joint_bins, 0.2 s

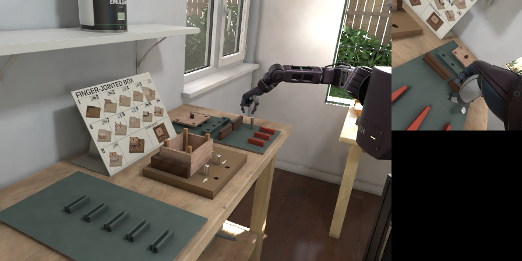R joints 110 109 -112 106 69 -55 25, 356 -524 120, 0 1 -100, 93 -37 0, 15, tips 13 20 104, 13 59 105, 6 36 63, -8 34 55, -18 33 50. Torso joints 710. Base. Camera 614 817 549, -2 -93 -37, -100 0 5

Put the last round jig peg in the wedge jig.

131 136 127 108 134 133 111 47 128 128 128 128 128 128 128 128 128 128 128 128 128 128 128 128 128 128 128
